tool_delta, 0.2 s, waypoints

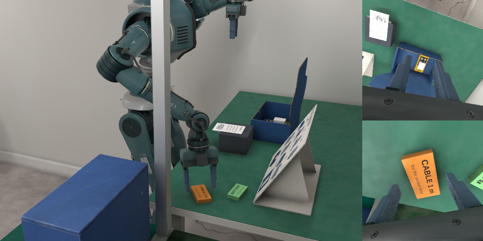R 62 717 1178, 5 98 -20, 97 -1 23, 73. L 209 352 1727, 1 100 0, 30 0 96, 35. Base. Camera 753, 0 39 92, 100 0 0

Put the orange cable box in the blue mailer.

R502499514500500500500 L500500500 B500500500
